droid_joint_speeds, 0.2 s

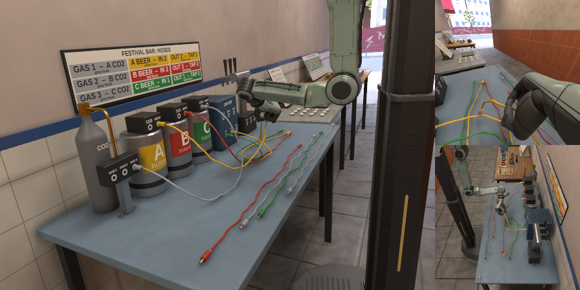R joints 12 -9 106 -50 -101 139, 368 -256 974, 31 -49 -82, -84 -54 0, 0, tips 22 49 127, 25 62 130, 8 54 76, -14 52 67. Torso joints 838. Base. Camera 130 1064 1309, 32 -90 -31, -95 -31 -9

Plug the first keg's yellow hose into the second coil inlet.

[0.07, -0.11, 0.20, -0.01, -0.01, -0.12, 1.00, 0.000, 0.000, 0.000, 0.000, 0.000, 0.000, 0.000, 0.000, 0.000, 0.000, 0.000, 0.000, 0.000, 0.000, 0.000, 0.00]
